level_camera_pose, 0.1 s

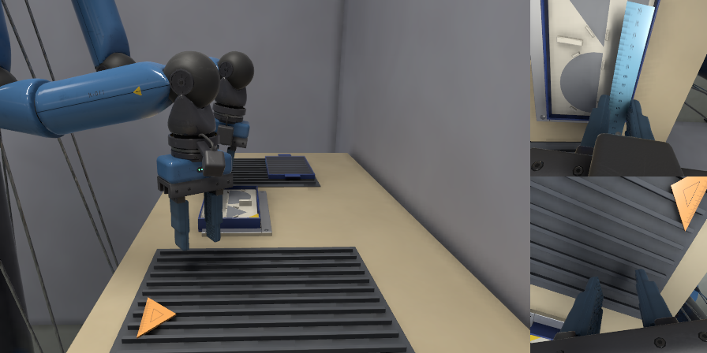R -97 257 554, 0 100 0, -82 0 -58, 40. L -98 251 853, -17 99 0, -98 -17 -5, 23. Base. Camera 317, 0 29 96, 100 -1 0
R476564389500600500418500442040 L475563463483599500402483495023 B500500500

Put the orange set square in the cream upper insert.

R473564379499600499410499456044 L474565458481598499402481496000
